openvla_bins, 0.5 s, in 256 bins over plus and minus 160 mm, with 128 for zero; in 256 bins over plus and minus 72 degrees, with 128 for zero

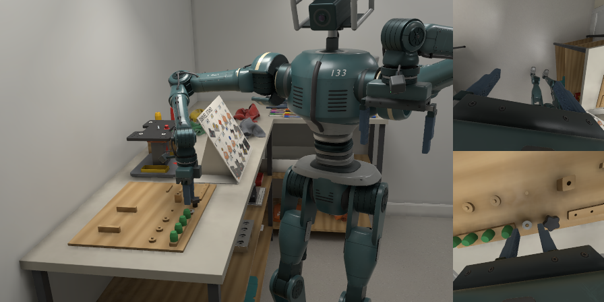R -123 155 1456, 4 94 33, 17 -33 93, 38. L 337 -18 886, 4 95 32, -81 -15 56, 110. Base. Camera 673, -4 -95 -32

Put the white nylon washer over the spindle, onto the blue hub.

129 144 130 128 128 128 87 128 128 128 128 128 128 255 128 128 128
